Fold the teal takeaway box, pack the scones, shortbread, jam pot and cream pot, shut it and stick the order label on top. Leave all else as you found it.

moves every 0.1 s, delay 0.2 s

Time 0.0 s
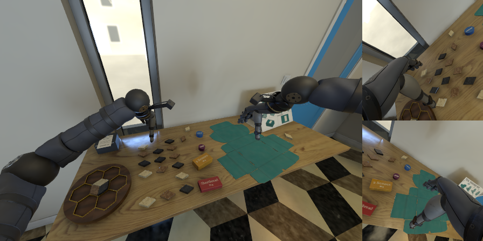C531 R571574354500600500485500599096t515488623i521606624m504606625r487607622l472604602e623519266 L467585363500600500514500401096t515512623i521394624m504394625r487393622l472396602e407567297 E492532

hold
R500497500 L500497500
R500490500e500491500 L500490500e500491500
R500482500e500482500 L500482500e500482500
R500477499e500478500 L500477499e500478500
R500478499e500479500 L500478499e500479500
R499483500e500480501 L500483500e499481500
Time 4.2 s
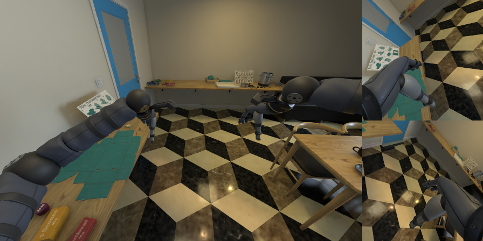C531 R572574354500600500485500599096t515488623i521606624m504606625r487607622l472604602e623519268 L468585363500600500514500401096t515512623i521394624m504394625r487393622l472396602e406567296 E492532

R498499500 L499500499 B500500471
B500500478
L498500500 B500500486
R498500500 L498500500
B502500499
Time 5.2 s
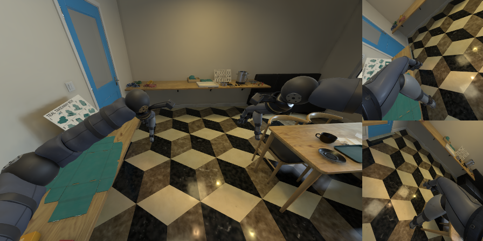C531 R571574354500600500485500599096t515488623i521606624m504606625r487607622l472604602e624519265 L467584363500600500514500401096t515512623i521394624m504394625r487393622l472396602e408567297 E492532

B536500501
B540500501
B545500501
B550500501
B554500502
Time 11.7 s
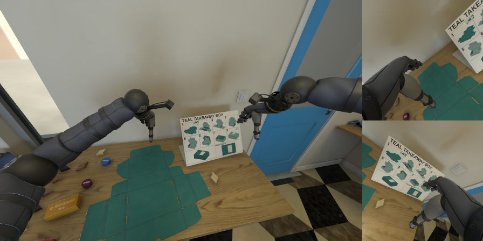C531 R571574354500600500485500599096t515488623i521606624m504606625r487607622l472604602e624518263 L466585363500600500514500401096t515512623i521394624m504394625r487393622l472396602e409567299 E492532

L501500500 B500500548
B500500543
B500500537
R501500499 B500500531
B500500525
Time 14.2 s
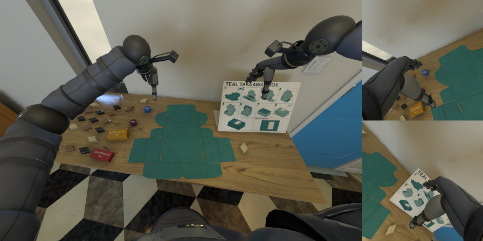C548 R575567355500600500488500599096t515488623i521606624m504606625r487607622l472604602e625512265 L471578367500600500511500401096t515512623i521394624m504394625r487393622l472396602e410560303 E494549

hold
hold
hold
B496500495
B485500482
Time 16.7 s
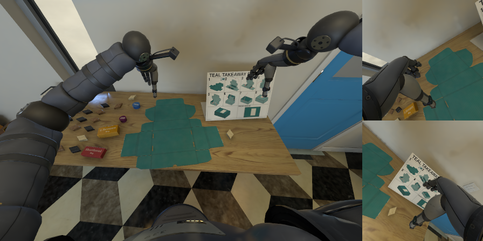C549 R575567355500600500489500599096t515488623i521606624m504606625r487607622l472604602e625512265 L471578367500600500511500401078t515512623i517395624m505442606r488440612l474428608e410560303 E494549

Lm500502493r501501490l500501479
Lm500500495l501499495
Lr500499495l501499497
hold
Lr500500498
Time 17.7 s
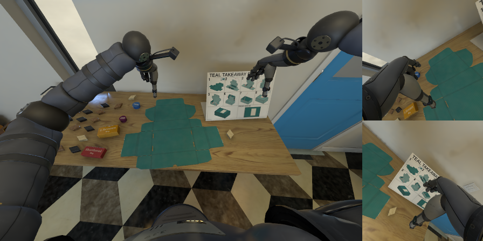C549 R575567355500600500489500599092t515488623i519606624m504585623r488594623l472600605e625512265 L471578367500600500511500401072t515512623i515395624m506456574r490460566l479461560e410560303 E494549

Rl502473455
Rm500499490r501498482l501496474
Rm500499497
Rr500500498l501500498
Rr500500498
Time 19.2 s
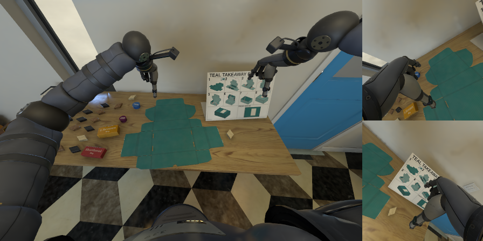C549 R575567355500600500489500599072t515488623i515605624m506543574r490540566l479539560e625512265 L471578367500600500511500401072t515512623i515395624m506456574r490460566l479461560e410560303 E494549

hold
hold
hold
hold
hold
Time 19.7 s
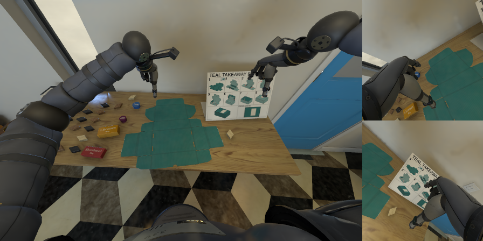C549 R575567355500600500489500599072t515488623i515605624m506543574r490540566l479539560e625512265 L471578367500600500511500401072t515512623i515395624m506456574r490460566l479461560e410560303 E494549

hold
hold
hold
hold
R502500500
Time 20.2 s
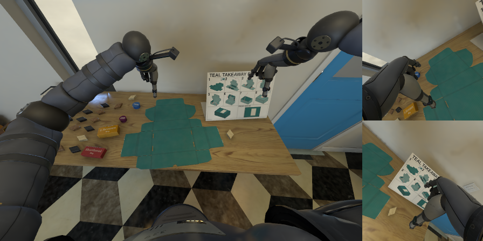C549 R575567355500600500489500599072t515488623i515605624m506543574r490540566l479539560e625512265 L471578367500600500511500401072t515512623i515395624m506456574r490460566l479461560e410560303 E494549

R506499501
R513498502501501500500
R521497502502501501500
R528498502502501501500
R534500502502501501500
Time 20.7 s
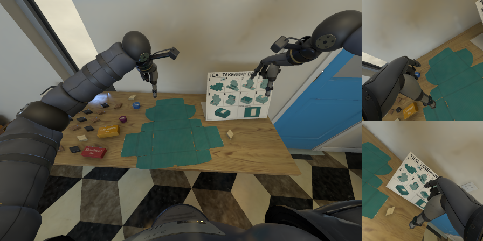C549 R579567356500600501489499599072t515488623i515605624m506543574r490540566l479539560e626514264 L471578367500600500511500401072t515512623i515395624m506456574r490460566l479461560e410560303 E494549

R538503502502500501500e514525487
R541507502502499502500e514530487
R542512501501499502500
R540519500501498502500
R537527501500496503500e509546496
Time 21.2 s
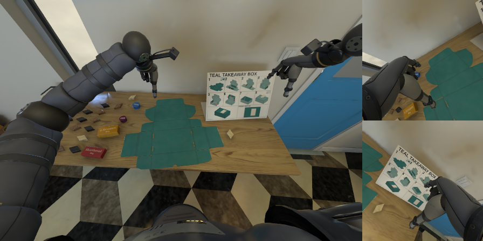C549 R599568357496600505489495599072t515488623i515605624m506543574r490540566l479539560e633527257 L471578367500600500511500401072t515512623i515395624m506456574r490460566l479461560e410560303 E494549

R531535502500494504500e506548500
R522541504499492504500e502550504
R509546507499488504500e496554512
R498552509499485503500e491554517
R485553513500483503500
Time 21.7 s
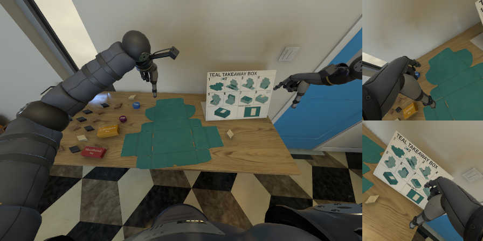C549 R615586359488599504478494597072t515488623i515605624m506543574r490540566l479539560e637553256 L471578367500600500511500401072t515512623i515395624m506456574r490460566l479461560e410560304 E494549

R471551517501480504500
R458546520502477503500
R447542521503475502500
R439536521504474502500
R434530520504473501500
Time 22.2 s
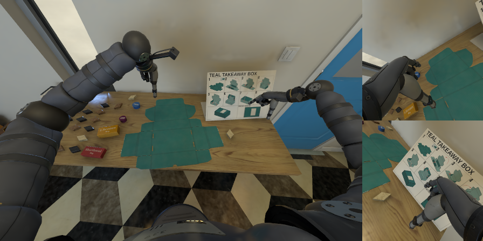C549 R600614367481598499444490582072t515488623i515605624m506543574r490540566l479539560e628581270 L471578367500600500511500401072t515512623i515395624m506456574r490460566l479461560e410560303 E494549

R432524517505472500500e463515539
R432518513505472500500e462509537
R435514509505473500500e462505534
R440510505505474499500e464502530
R446507502505475498500e466499526
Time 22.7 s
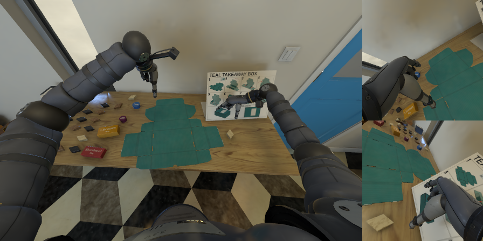C549 R564628376481598496411484542072t515488623i515605624m506543574r490540566l479539560e607593291 L471578367500600500511500401072t515512623i515395624m506456574r490460566l479461560e410560303 E494549

R453504500505478498500e469497523
R461502499504481499500e473495518
R469501499503484499500e478494514
R477500499503488499500
R485500499502492499500
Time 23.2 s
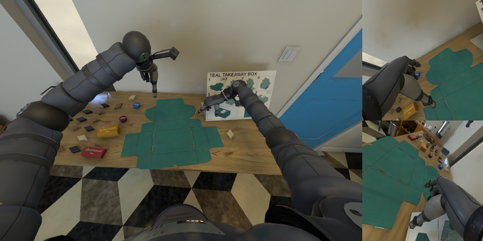C549 R538631377485599497401485499072t515488623i515605624m506543574r490540566l479539560e589592305 L471578367500600500511500401072t515512623i515395624m506456574r490460566l479461560e410560303 E494549

R492500499501496500500
hold
hold
hold
hold
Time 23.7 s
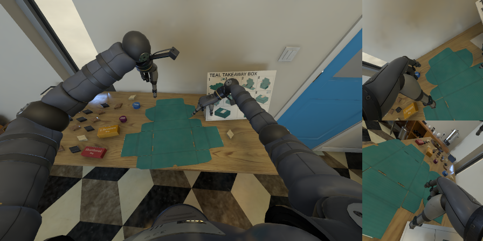C549 R532631376486599499402486489072t515488623i515605624m506543574r490540566l479539560e584591309 L471578367500600500511500401072t515512623i515395624m506456574r490460566l479461560e410560303 E494549

hold
hold
hold
hold
hold
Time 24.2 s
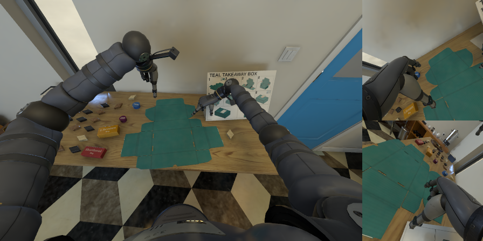C549 R532631376486599499402486489072t515488623i515605624m506543574r490540566l479539560e584591309 L471578367500600500511500401072t515512623i515395624m506456574r490460566l479461560e410560303 E494549

hold
hold
R500517500t500507501i500488501 L493511500501508500500t500493502i500513502
R500535500t500512501i500484500 L486524500502517500500t500488501i500518498
R499541499t500513501i500486496 L479535500502524499500i500515496
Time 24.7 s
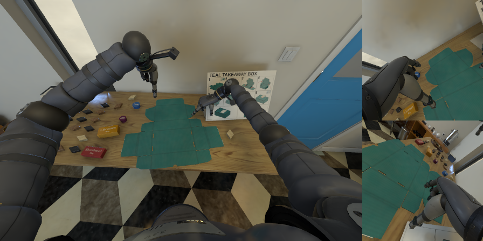C549 R532632377486599499402486489071t515488623i515604624m506543574r490540566l479539560e584591309 L471578367500600500509500400072t515512623i515395624m506456574r490460566l479461560e410560303 E494549

R499535500t500511497i500487485 L475540500502529499500t500490499i500512486
R499521499t500511491i501488484 L475542500503530499500t500491494i501511485
R500507500t500513483i501490489 L476541500503530498500t500488487i501510489
Ri501490496 L476541499502530498500t501489484i502510496
Rt501511491i501493499 L475542500502530498500t501489488i501506499
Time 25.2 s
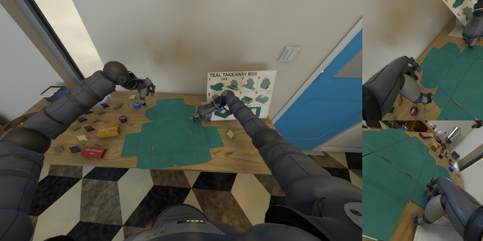C549 R532649376486599498402486489036t516509618i516578609m506543574r490540566l479539560e579595308 L460599367502600504461504408039t516493621i516423610m506456574r490460566l479461560e395572291 E494549

Rt502510497i501495500 L475543501503531498500t501489494i501505500
Rt501507500i500499500l500500499 L474543501503531498500t500490498i500504500
Rt500501499i501494498m500500499r500501499l500501498 L475542501502531498500t500497499i500503500
Rt499497500i500498500m500501500l500500499 L476542501502530498500
Rt500502500 L478545501502529498500t500499500
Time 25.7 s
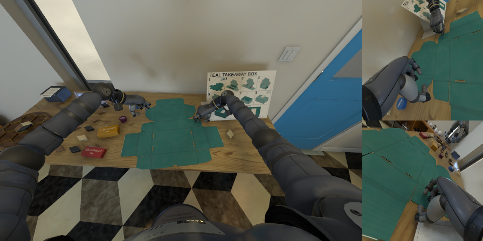C549 R532649376486599499402486489017t517524607i517569608m506543574r490540566l478539560e579595308 L446622368509600505418510444017t517476606i517432608m506456574r490460566l479461560e389582282 E494549

Rm500500501 L480547501502526498500t500497500
Ri500499500 L488543500501516499500t500499500i500502499
Rt500506497i501493497m500500498r500500499l501501499 L495534499500506500500t501497499i501505498m500500498r500500498l500500498
Rt500502500i500501500m500500499r500500501l501500500 L498519499500502501500t501499500i500499500m500501500r500501500l501500500
R500499499i500502501m500500501 L499506499i500498501m500500501r500500501
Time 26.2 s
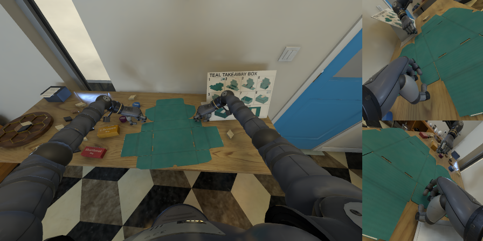C549 R532649376486599498402486489014t517526607i517566608m506543574r490541566l478539559e579595308 L437646368514599502403515483015t517474606i517434607m506456574r490460566l479461560e401589289 E494549

Rl500500501 L500500500m500500501r500500501l500500501
Rm500500501
hold
hold
R501507499 L501507499500501500500
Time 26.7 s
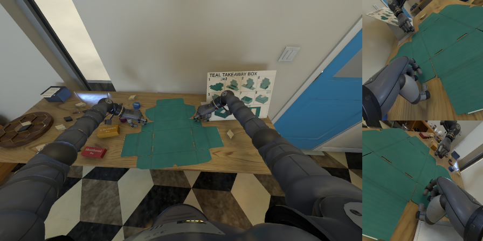C549 R532649376486599499402486489013t517527607i518567608m506543575r490541566l479539560e579595308 L436649368514599502402514484014t518473606i518433608m506457574r490460566l479461560e404590290 E494549

R502513498 L502514499500503500500
R502516498 L504516499500504500500
R502515499 L504514499500503500500
R502509500 L502509499500502500500
Rt501498501
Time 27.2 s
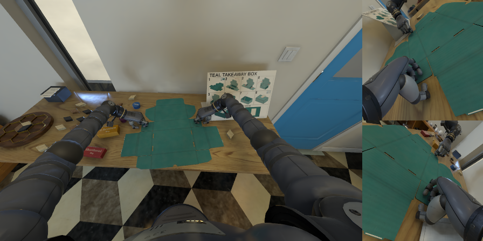C549 R532654376486599498402486489012t517528606i518567608m506543575r490541566l479539560e577596308 L438654368514599502402514488013t518473606i518433608m506457574r490460566l478461560e407591292 E494549

R500507500 Lt500501502
hold
R499506500t501497502 L502506499i499500500
R494503499i499501500 L507504500t500501503
R489501499t502497503 L512501501
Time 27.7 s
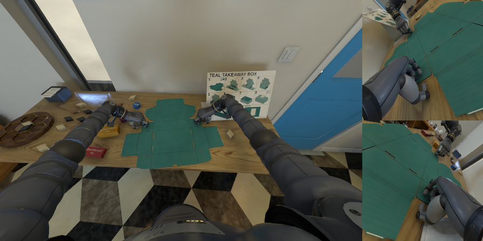C549 R533654377486599499402486489012t516528605i518567607m506543575r490541566l479539560e577596309 L438654368514599502402514489013t517473605i518433608m506457574r490460566l478461560e409591294 E494549

R490499499 L511499501t501501502
R494496499 L505496500e496497499
R497490499t501500501 L502490500
R496483499t500501500i500499500 L503483500
R493476500500500502500 L507477500501500497500
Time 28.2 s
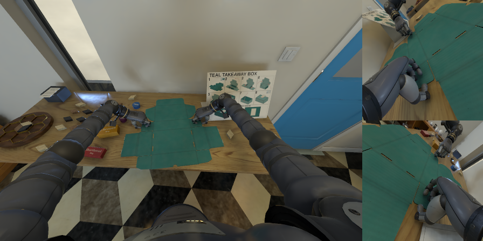C549 R529653375486599498402486489016t518524608i517568608m506543575r490541566l479539560e577597307 L441653367513599501402513489015t517475608i517433608m506457574r490460566l478461560e408591292 E494549

R488472500500500505500t499503498 L513472501501500495500t500498499
R480473500499500507500t499505498 L520473502500500493500t500497498
R473477499499500507500t499505497e495498504 L526477503500500493500
R467486500499500506500t499506498e490499504 L532486504501499494500t500496498
R465495501499502505500 L534495505500498495500
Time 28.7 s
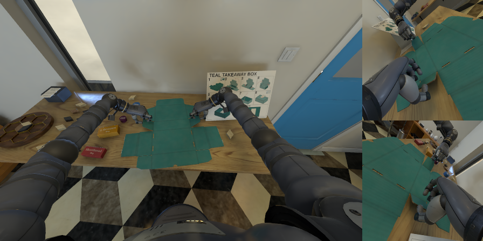C549 R523639376479598498403479489017t518524607i517567608m506543575r490541566l479539560e578596308 L447640369521598502403521489016t517475607i517433608m506457574r490460566l478461560e405589292 E494549

R469504503499508502500t498503501 L530504506499492498500t500498500
R476510505500515500500t498500502 L523510508500485500500
R483511506500518500500t498497503 L515512508500482500500e493509490
R486507506500518500500 L512507508500482500500t500502502
R489506505500518499500t500498501 L509505507500482501500
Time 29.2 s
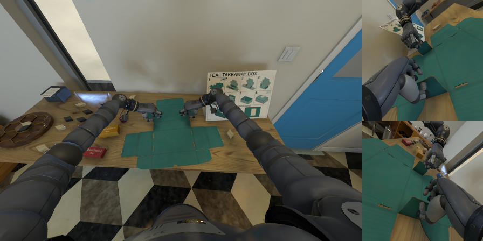C549 R508638376475597501403475505011t517530606i517567608m506543575r490541566l479539560e574598307 L462638371524597507407525474012t517471605i517433608m506457574r490460566l478461560e407592290 E494549

R490507505500519499500 L509506507500481501500
R492507506500519499500 L507508508500481500500t500501501
R493509506500518499500 L506509508500482500500
R493509506500518499500t501499500 L505509507500482501500
R493511504500518499500 L505510505499482501500
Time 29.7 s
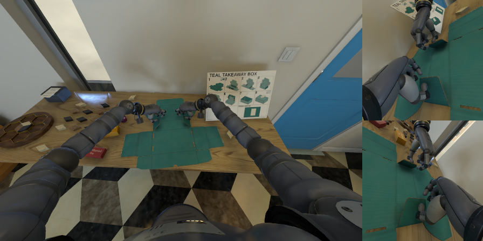C549 R502642380478597509410477538013t516527607i517567608m506543575r490541566l479539560e576604302 L467642376520597514421524443014t517473607i517433608m506457574r490460566l478461560e404595287 E494549

R494515502500515499500 L506515503499485501500
R494519501499511499500t500500499 L507519503499489501500
R496513501499506499500 L504514502499494501500t500500499
R499506501500502499500
hold
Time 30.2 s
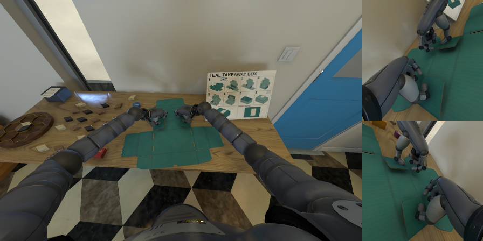C549 R499649382483598512423479561014t517527606i517567608m506543575r490541566l479539560e574609299 L470650379514598516438521424014t517473607i517433608m506457574r490460566l478461560e406597286 E494549

Rt500500501
hold
hold
hold
R504488499501493501500 L496489498501507499500t500505501i500496500
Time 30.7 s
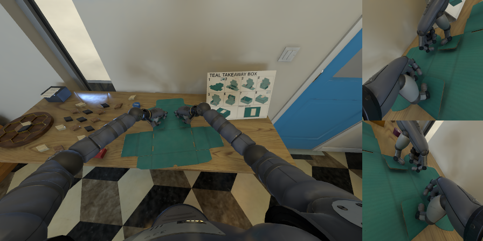C549 R499650382484598513424479561013t517527606i517567608m506543575r490541566l479539560e573609298 L470650379513598517439521424014t517473606i517433608m506457574r490460566l478461560e406598286 E494549

R508478497501485502500 L493479496501514499500t499511501i499490500
R509479495501480502500 L492479494501519499500t498510500
R509486494500477502500 L493486492501523498500t498510500
R510489493500476502500 L492489492501524498500t500503500
R511490493500476501500 L491490491501524499500t501499500
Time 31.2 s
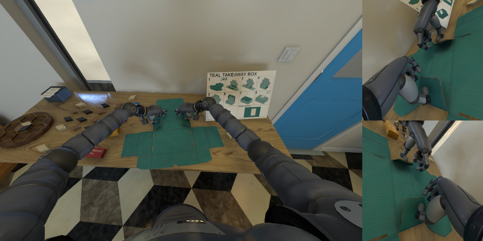C549 R502643380479597510412477541013t517527606i517567608m506543575r490541566l479539560e576606301 L467643377518597514424523440028t516483607i516424608m506457574r490460566l478461560e403594287 E494549

R513488491500476500500 L490489489500524500500
R512485488500477498500 L490486486500522501500
R506481479503481492500 L490481478499515504500e486486500
R497481470505485487500 L491478469498506507500
R485494463507492486500 L495483462498493506500
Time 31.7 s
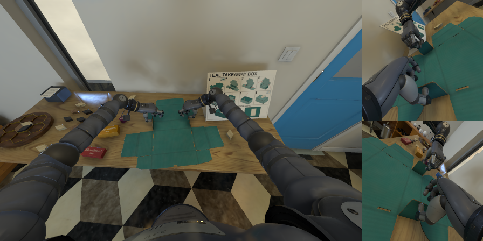C549 R508635372480598502402480496013t517527607i517567608m506543575r490541566l479539560e577598306 L461635368522598505405522479029t516483607i516423608m506457574r490460566l478461560e402589289 E494549

R476508461509498488500 L499492458499481502500
R473522464508501492500 L502497455499474500500
R476533471504501496500 L504497451499472499500e467502455
R481539477501500499500 L507497450500471499500e478515453
R489532486 L508500451502471498500e489523454
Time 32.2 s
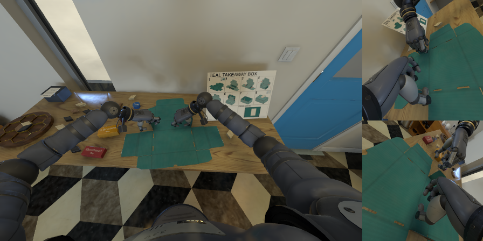C549 R499639356498599513401500489013t517527607i517567608m506543574r490541566l479539560e581601303 L460630348514599508414516452029t516483607i516423608m506457574r490460566l478461560e385587275 E494549

R495523493 L509504454504471498500e497526457
R498517497 L511509458506472497500
R499516499 L512513462508473496500
R500516500 L513517465509474496500
R501517500i500501501 L514519467509474496500
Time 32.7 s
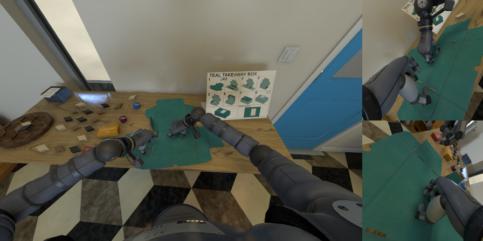C549 R494653350498599514401500489013t517527607i517567607m506543574r490541566l479539560e578608298 L465633323511597522451525416029t516483607i516423608m506457574r490460566l478461560e380599250 E494549

R502521500 L514522471509476496500
R502521500i499502503 L510527480507483498500
Rt501501501i500500502m500500499r500500499 L505528490503490499500e520513473
Rt501503501i500497501m500500497r500500497l500500498 L502518498501496500500
Rt501506500i501494500l501500497
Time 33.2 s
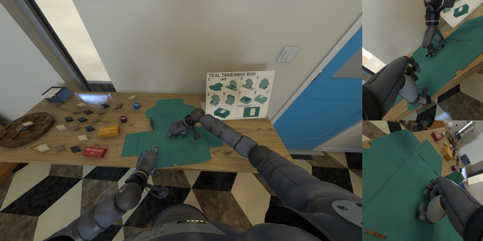C549 R493654352497599515401499489012t517528604i518567605m506543574r490541566l479539560e576609299 L470644309505592540489540409029t516483607i516423608m506457574r490460566l478461560e397620225 E494549

R502520499m500500497r500500497
Rm500500497r500500497l501501497
Rt501502502i500498503m500500497r500500497
Rt501500502i500499503m500500497r500500497l500500498
Rt501498503i500501504m500500497r500500497l500500498 L500501504
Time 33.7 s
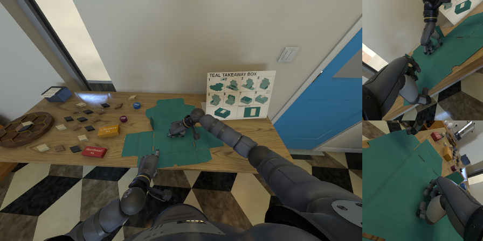C549 R493655352496599515401498489006t517532602i518563603m506544570r490541562l479540556e577609298 L471646308504591541491541409029t516483607i516423608m506457574r490460566l478461560e400621221 E494549

Rt500497503i499501504m500500497 L500501506
Rt500496504i499502504m500501499r499501499l500501499
Rm500500501r499501501l500500501 L500501503
Rt500496504i499503504m500500503r500500502l500500502
Rm500500503r500500503l500499503
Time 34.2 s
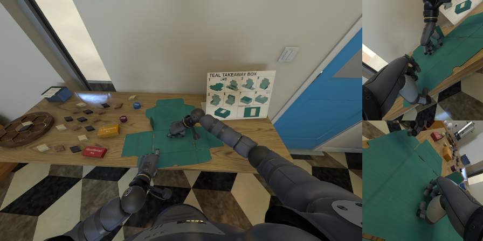C549 R493655351496599514401498489006t517532602i518563603m506544566r490541559l479540553e577609298 L471646309504591541491541409029t516483607i516423608m506457574r490460566l478461560e400621222 E494549

Rt501495504m500500503r500500503 L499505502501500500500
R505519499m500500503l501500502 L497515502505500499500
Rr500500502l501500502 L496522501507500499500
Rm500500502 L497520502506500499500
L499514506504500500500
